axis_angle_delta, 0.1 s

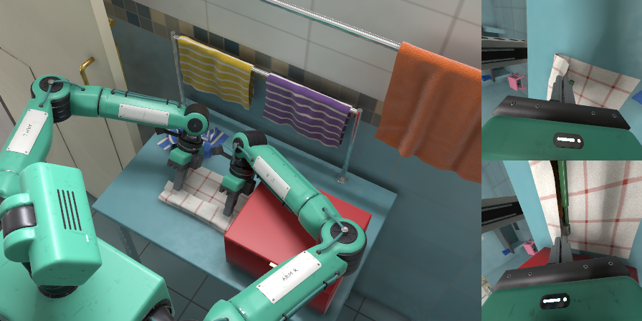R 503 -49 47, -54 0 -84, 84 2 -54, 2. L 499 117 46, -54 0 -84, 84 2 -54, 2. Base. Camera -87 -480 1328, 48 31 -82, 53 -85 -1

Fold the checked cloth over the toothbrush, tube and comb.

right position: 0.3 0.1 -0.1; rotation: 0.29 0.96 -0.03 0.9; gripper: 0.0
left position: 0.2 0.0 -0.1; rotation: 0.05 1.00 -0.06 0.6; gripper: 0.0
base: 0.0 0.0 0.0
